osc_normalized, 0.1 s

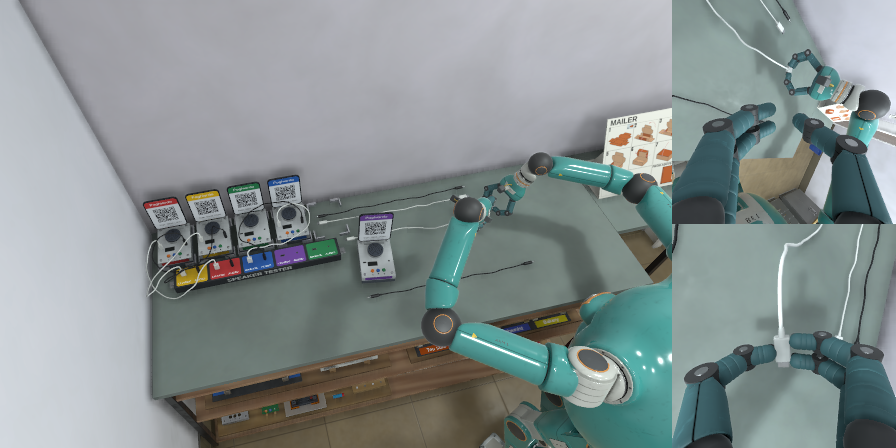R 626 -132 100, 24 37 -90, 97 -10 22, 12, tips 0 -16 128, 12 13 130, -12 13 130. L 545 35 274, 18 -67 -72, 12 -71 69, 18, tips 0 18 145, 12 -17 147, -12 -17 147. Base. Camera 83 878 1388, 49 -33 -80, -57 -82 -1

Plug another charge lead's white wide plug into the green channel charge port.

[-0.020, 0.064, 0.056, 0.063, -0.084, 0.054, 1.00, 0.000, 0.000, 0.000, 0.000, 0.000, 0.000, 0.000, 0.000, 0.000, 0.039, 0.003, -0.019, 0.000, 0.000, 0.000, 0.72, 0.000, 0.000, 0.000, 0.000, 0.000, 0.000, 0.000, 0.000, 0.000, 0.000, 0.000, 0.000]
